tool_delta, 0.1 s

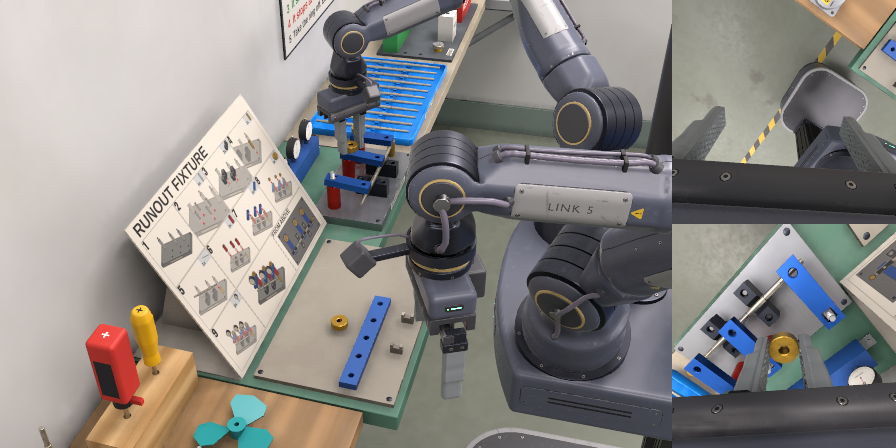R -7 843 1393, 1 100 -1, -83 0 -55, 27. L 83 665 667, 0 100 0, -15 0 99, 110. Base. Camera 1775, -2 59 80, 100 4 0

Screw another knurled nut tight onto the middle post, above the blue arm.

R473486493500499454475 L500500500 B500500500
